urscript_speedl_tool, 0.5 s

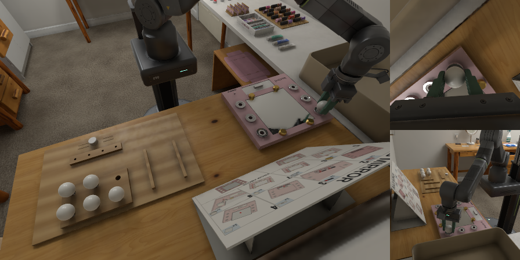R 443 494 455, 0 100 0, -20 0 -98, 38. Base. Camera 553, -2 81 59, 100 3 0

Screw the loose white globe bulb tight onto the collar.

speedl(in_tool([0.000, 0.000, 0.000, 0.00, 0.00, 0.00]), a=5)
rq_move(132)
set_base([0.000, 0.000, 0.000])
